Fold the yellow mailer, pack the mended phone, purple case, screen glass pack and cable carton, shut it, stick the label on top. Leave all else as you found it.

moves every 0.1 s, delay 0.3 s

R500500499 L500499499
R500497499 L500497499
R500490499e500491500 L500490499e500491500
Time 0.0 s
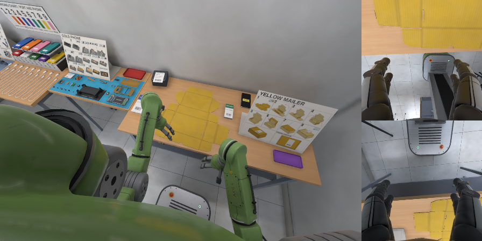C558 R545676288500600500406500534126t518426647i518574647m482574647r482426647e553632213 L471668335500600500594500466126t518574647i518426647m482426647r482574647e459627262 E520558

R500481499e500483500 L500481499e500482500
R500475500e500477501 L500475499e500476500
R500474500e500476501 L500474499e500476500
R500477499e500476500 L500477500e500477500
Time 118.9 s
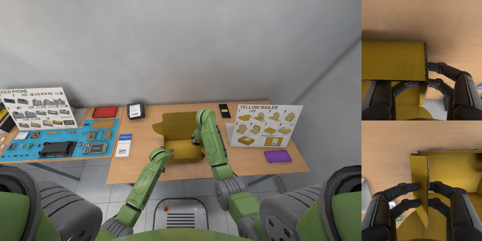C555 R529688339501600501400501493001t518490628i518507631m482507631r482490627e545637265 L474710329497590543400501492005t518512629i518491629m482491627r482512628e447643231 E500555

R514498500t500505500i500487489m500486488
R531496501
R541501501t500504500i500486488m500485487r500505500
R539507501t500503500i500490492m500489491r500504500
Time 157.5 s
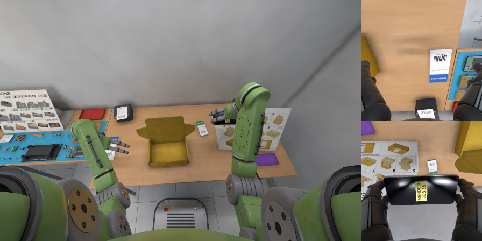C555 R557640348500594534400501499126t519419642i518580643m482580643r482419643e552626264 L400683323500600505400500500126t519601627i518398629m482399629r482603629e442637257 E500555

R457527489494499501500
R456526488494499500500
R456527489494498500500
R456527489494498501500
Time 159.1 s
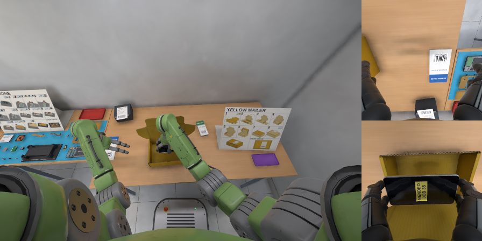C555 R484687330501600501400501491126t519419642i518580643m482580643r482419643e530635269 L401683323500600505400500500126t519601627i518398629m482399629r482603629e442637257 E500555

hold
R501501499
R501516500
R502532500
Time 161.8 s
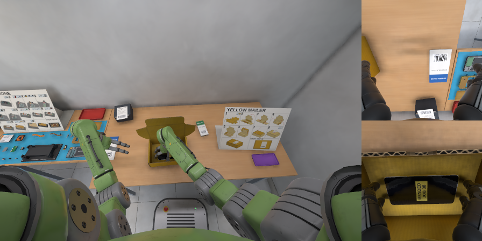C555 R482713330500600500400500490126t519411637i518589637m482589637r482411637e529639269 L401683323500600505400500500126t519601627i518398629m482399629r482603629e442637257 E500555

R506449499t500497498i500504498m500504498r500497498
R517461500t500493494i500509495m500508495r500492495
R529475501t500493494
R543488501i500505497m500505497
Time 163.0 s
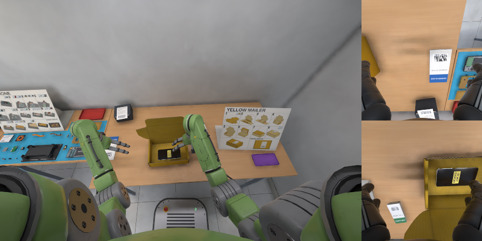C555 R517688331499600500400499491126t519403630i518597632m482597632r482404632e543639261 L400683323500600505400500500126t519601627i518398629m482399629r482603629e442637257 E500555

R554501501e509496496
R554501501
R554501501
R554502501500501499500
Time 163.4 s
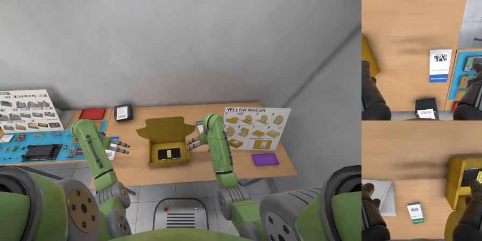C555 R539689332499600500400499492126t519403630i518597632m482597632r482404632e548640257 L400683323500600505400500500126t519601627i518398629m482399629r482603629e442637257 E500555

R555501501
R554500502
R554501501
R554501501500501499500
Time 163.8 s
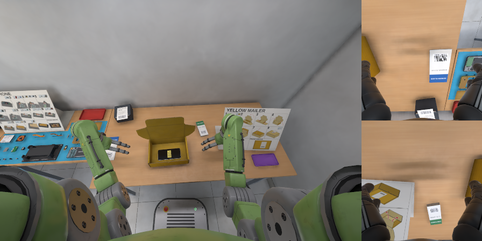C555 R561690333499600500400499493126t519403630i518597632m482597632r482404632e552639257 L400684323500600505400500500126t519601627i518398629m482399629r482603629e442637257 E500555

R551501501
R533500501
hold
R501499498
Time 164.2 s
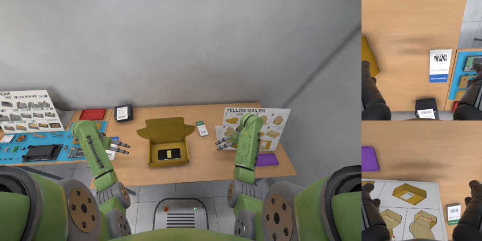C555 R583691334499600500400499494126t519403630i518597632m482597632r482404632e557638261 L400684323500600505400500500126t519601627i518398629m482399629r482603629e442637257 E500555

hold
hold
B498493500
B495481500
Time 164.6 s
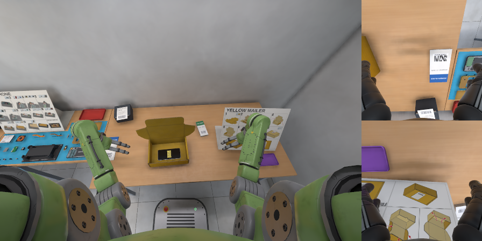C555 R588691334500600500400500494126t519403630i518597632m482597632r482404632e559637263 L400684323500600505400500500126t519601627i518398629m482399629r482603629e441637257 E500555

B491467500
R506501498 B488456500
B486447500
B485441500
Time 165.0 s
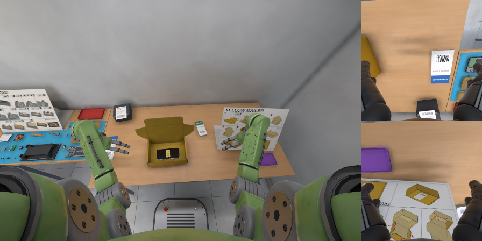C556 R590690334501600500400501494126t519403630i518597632m482597632r482404632e561637263 L402685323501600504400501500126t519601627i518398629m482399629r482603629e443637257 E500555

B485440501
B485442501
B486448500
B488457500
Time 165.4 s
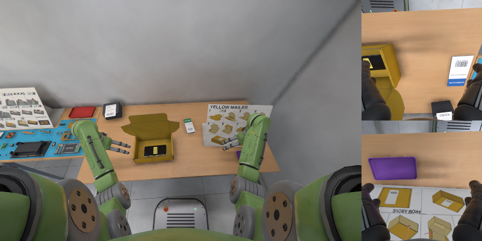C555 R589691334500600500400500494126t519403630i518597632m482597632r482404632e556637264 L401684323500600505400500500126t519601627i518398629m482399629r482603629e438637258 E500555

B492468500
B495482500
hold
hold
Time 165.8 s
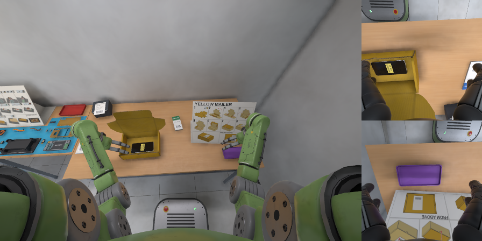C555 R587691334499600500400499494126t519403630i518597632m482597632r482404632e556637264 L399684323500600505400500500126t519601627i518398629m482399629r482603629e438637258 E500555

hold
hold
hold
hold
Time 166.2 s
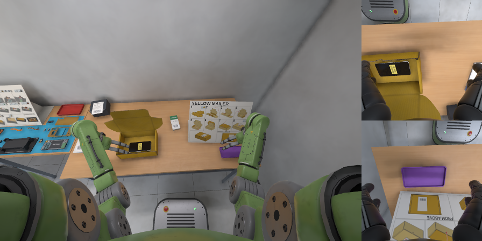C555 R588691334500600500400500494126t519403630i518597632m482597632r482404632e559637263 L400684323500600504400500500126t519601627i518398629m482399629r482603629e441637257 E500555

hold
hold
hold
hold
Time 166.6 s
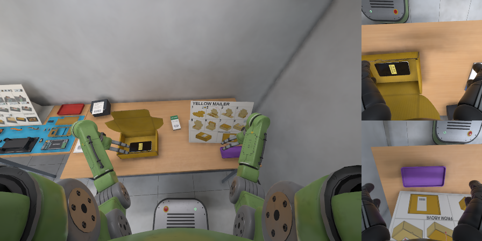C555 R588691334500600500400500494126t519403630i518597632m482597632r482404632e559637263 L400684323500600505400500500126t519601627i518398629m482399629r482603629e441637257 E500555

R497514499
R497530499
R496538499
R497534500
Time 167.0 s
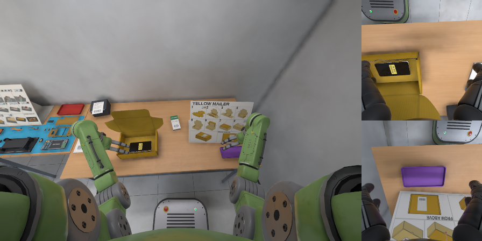C555 R589691334500600500400500494126t519403630i518597632m482597632r482404632e560637263 L401684323500600504400500500126t519601627i518398629m482399629r482603629e442637257 E500555

R497522500
hold
R499500499
hold
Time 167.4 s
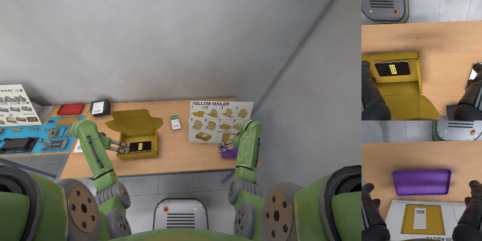C555 R587706334500600499400500494126t519403630i518597632m482597632r482404632e559640263 L400684323500600505400500500126t519601627i518398629m482399629r482603629e441637257 E500555

hold
hold
R501512499
R501523499
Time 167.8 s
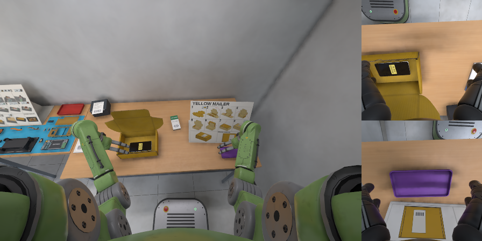C555 R587706334500600500400500494126t519403630i518597632m482597632r482404632e559641263 L400684323500600505400500500126t519601627i518398629m482399629r482603629e442637257 E500555

R500525499
R500519500
R500511499
hold
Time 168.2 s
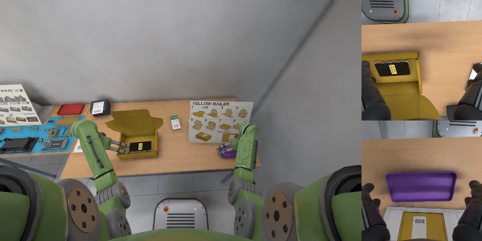C555 R587712334500600499400500494126t519403630i518597632m482597632r482404632e559641263 L400684323500600505400500500126t519601627i518398629m482399629r482603629e442637257 E500555

hold
Rt500503503i500498501m500497502r500503502
Rt500505504i500495502m500495503r500506503
Rt500505504i500495502m500495503
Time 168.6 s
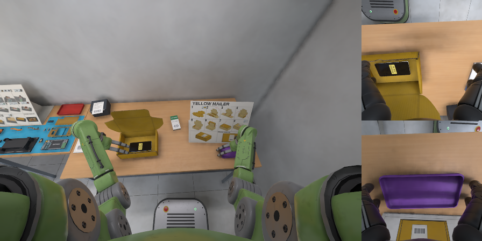C555 R587717334500600500400500494126t519403630i518597632m482597632r482404632e559642263 L400684323500600505400500500126t519601627i518398629m482399629r482603629e442637257 E500555

Rt500505504i500495503m500496502r500505503
Rt500504503i500495504m500496502r500504503
Rt500504503i500495504m500496503r500504503
Rt500504503i500495504m500495504r500504503
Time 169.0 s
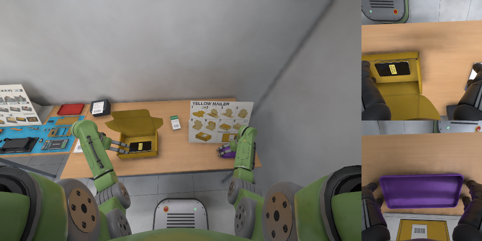C555 R587716334500600500400500494126t519408634i518592634m482593635r482409635e559642263 L400684323500600505400500500126t519601627i518398629m482399629r482603629e442637257 E500555

Ri500495504r500504503
Rt500504503i500494504m500494504r500504503
Rt500504503i500493504m500494504r500505503
Rt500505503i500492505m500494504r500505504
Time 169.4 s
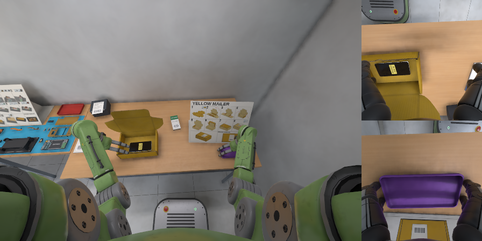C555 R587716334500600500400500494126t519412638i518588638m482588638r482412638e559642263 L400684323500600505400500500126t519601627i518398629m482399629r482603629e442637257 E500555

Rt500505503i500496502m500494504r500501500
Rt500503501i500493503m500493503r500505502
R500502499t500508504i500485506m500485506r500514506
Rt500514506i500477509m500477508r500522509
Rt500515506i500477509r500523509
Rr500522508
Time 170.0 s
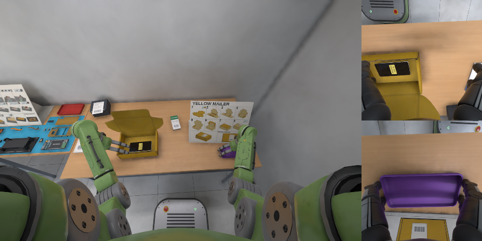C555 R587716334500600500400500494126t519415640i518584641m482584641r482415639e559642264 L401684323500600505400500500126t519601627i518398629m482399629r482603629e442637257 E500555

Ri500478508
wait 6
R500490499
R500477499
R500463500
R500456499
R500452499
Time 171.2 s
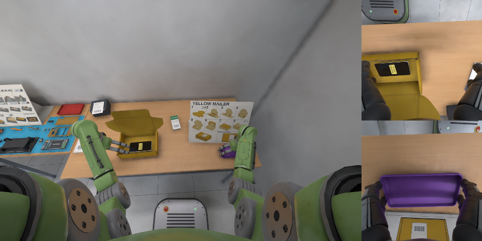C555 R587715334500600500400500494126t519416640i518583641m482583641r482416640e559641263 L400684323500600505400500500126t519601627i518398629m482399629r482603629e442637257 E500555

R500455499
R500471499
R500488500
hold
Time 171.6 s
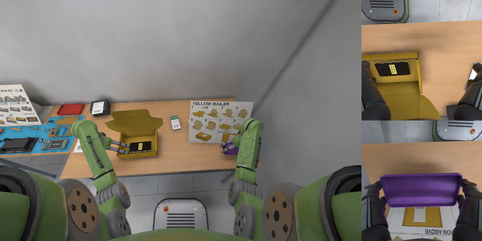C555 R587698334500600500400500494126t519416641i518583641m482583641r482416640e558639262 L400684323500600505400500500126t519601627i518398629m482399629r482603629e442637257 E500555

hold
hold
B501507500
B504518500
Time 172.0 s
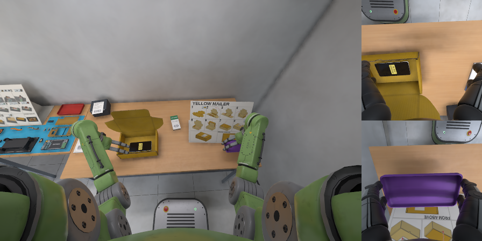C555 R587691334500600500400500494126t519416641i518583641m482583641r482416640e559638263 L400684323500600504400500500126t519601627i518398629m482399629r482603629e442637257 E500555

B507532500
B510544500
B512553500
B513558500
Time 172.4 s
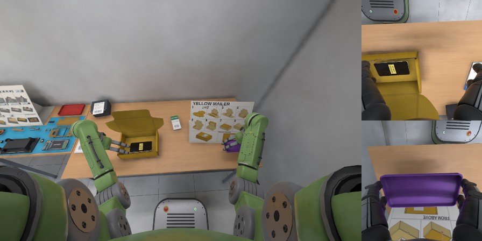C555 R585691334499600500400499494126t519416641i518583641m482583641r482416640e556638264 L399683323499600505400499500126t519601627i518398629m482399629r482603629e439637258 E500555

B513559500
B512556500
B511550500
B509542500
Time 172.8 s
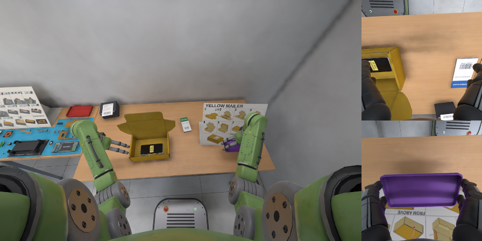C555 R586690334500600500400500494126t519416641i518583641m482583641r482416640e559638263 L400684323500600504400500500126t519601627i518398629m482399629r482603629e441637257 E500555

B506530500
B503517500
hold
hold
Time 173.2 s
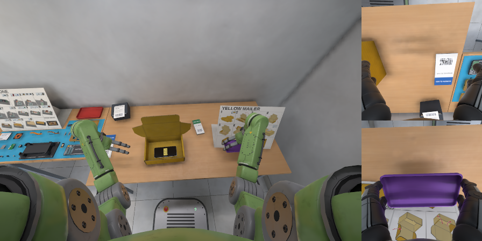C555 R587690334500600500400500494126t519416641i518583641m482583641r482416640e560638263 L401684323500600505400500500126t519601627i518398629m482399629r482603629e443637257 E500555

hold
hold
hold
hold
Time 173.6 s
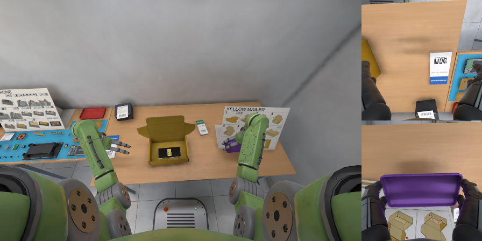C555 R588690334500600500400500494126t519416641i518583641m482583641r482416640e560638263 L401684323500600505400500500126t519601627i518398629m482399629r482603629e443637257 E500555

hold
hold
hold
hold
